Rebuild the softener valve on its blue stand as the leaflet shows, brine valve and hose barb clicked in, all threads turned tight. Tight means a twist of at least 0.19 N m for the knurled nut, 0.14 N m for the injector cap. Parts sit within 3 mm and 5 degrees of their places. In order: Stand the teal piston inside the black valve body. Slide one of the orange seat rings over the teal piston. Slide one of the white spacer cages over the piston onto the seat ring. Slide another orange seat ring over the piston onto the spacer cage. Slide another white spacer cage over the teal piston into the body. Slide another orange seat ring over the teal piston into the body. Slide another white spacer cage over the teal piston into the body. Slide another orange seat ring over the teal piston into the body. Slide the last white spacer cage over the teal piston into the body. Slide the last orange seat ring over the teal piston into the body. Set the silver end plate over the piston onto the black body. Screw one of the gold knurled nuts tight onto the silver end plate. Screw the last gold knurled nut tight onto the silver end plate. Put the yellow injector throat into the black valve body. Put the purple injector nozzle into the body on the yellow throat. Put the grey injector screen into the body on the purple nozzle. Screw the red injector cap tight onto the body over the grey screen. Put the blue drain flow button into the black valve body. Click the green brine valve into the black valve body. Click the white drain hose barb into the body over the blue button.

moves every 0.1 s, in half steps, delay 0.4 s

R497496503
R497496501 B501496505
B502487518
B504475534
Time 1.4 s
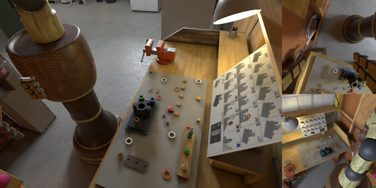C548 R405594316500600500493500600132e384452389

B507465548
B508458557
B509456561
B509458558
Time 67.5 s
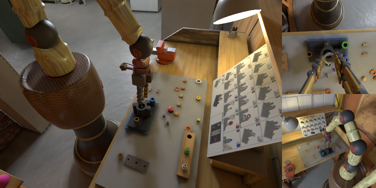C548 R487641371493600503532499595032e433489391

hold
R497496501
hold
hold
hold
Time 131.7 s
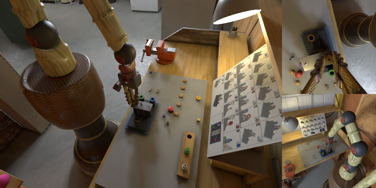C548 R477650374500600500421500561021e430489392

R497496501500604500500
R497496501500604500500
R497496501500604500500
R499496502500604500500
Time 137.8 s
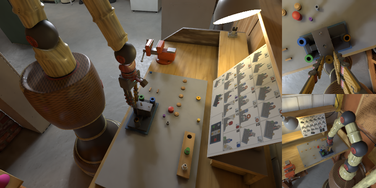C548 R477650374500600500443500418029e430489392

R497496501500510500500
R497496501500518500500
R497496501500538500500
R497496501500558500500
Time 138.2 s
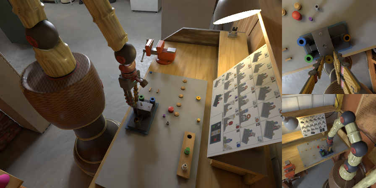C548 R477650374500600500443500418028e430489392

R497496501500580500500
R497496501500596500500
R497496501500602500500
R497496501500602500500
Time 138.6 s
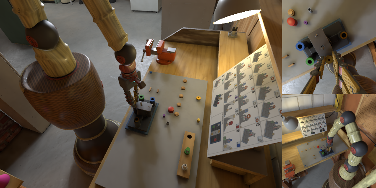C548 R477650374500600500426500432022e430489392

R497496501500604500500
R497496501500604500500
R497496501500604500500
R497496501500604500500
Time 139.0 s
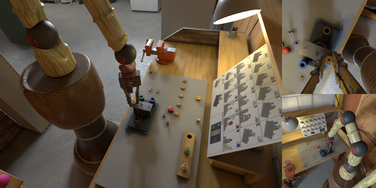C548 R476650374500600500400500497022e430489392

R499496502500604500500
R499496502500604500500
R499496502500604500500
R499496502500604500500
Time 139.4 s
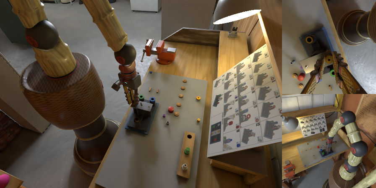C548 R476650374500600500421500561022e430489392

R499496502500602500500
R499496502500602500500
R499496502498604499500
R499496502498604499500
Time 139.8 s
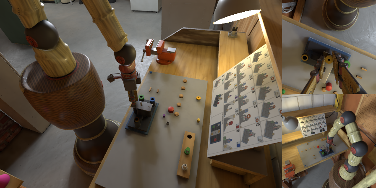C548 R476650374500600500498500600022e430489392

R499496502500604500500
R499496502500604500500
R497496501500604500500
R497496501500604500500
